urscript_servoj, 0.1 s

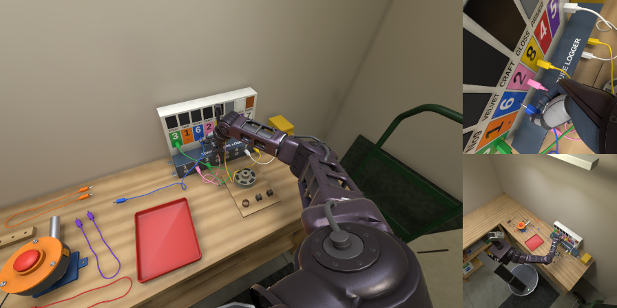R joints 48 50 -50 76 58 -55 135, 628 -283 130, 65 59 -49, 7 -68 -73, 3, tips 14 27 104, 13 48 105, 5 38 53, -8 36 47, -18 35 43. Torso joints 763. Base. Head -37 46. Camera 115 -24 638, 56 -43 -71, -60 -80 1
servoj([0.8398, 0.8798, -0.8806, 1.3306, 1.0131, -0.9583, 2.3493])
rq_move(244)
set_thumb([0.014, 0.027, 0.104])
set_index([0.013, 0.048, 0.105])
set_middle([0.005, 0.038, 0.053])
set_ring([-0.008, 0.036, 0.047])
set_little([-0.018, 0.035, 0.043])
set_torso([0.763])
set_base([0.000, 0.000, 0.0000])
set_head([-0.6442, 0.8029])

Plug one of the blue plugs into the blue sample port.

servoj([0.8401, 0.8790, -0.8802, 1.3294, 1.0138, -0.9578, 2.3482])
rq_move(255)
set_thumb([0.014, 0.036, 0.102])
set_index([0.015, 0.040, 0.103])
set_middle([0.005, 0.038, 0.052])
set_ring([-0.009, 0.035, 0.047])
set_base([0.000, 0.000, 0.0006])
